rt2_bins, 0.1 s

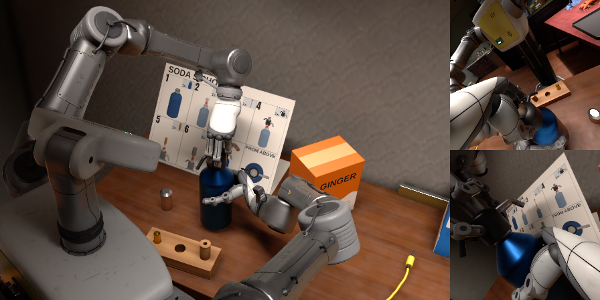R 574 270 125, -57 78 -26, 80 60 0, 77, tips 10 0 133, 26 94 136, 8 92 137, -10 96 132. L 583 255 242, 1 -1 -100, 81 59 0, 43, tips 14 -21 134, 26 -80 135, 6 -80 135, -11 -43 65. Base. Camera -215 -567 1212, 54 54 -64, 72 -69 3

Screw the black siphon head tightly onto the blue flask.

0 128 128 128 128 128 128 102 128 128 128 128 128 128 128 128 128 128 128 128 128 128 128 128 128 91 185 128 128 128 128 128 128 128 128 128 128 128 127 128 128 128
